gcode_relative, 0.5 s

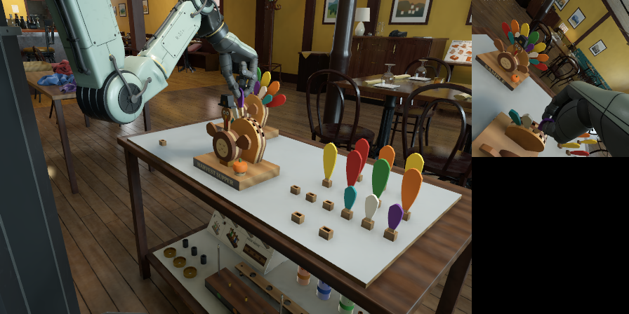R 363 399 245, 14 -13 -98, 76 66 2, 1, tips 20 46 148, 31 65 150, 8 66 149, -13 52 68. Base. Camera 370 -538 420, -2 93 -38, 100 2 1

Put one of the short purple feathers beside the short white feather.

G91 G1 X2.6 Y-1.1 Z-9.7 A0.5 B-0.9 C-1.1 S0.1
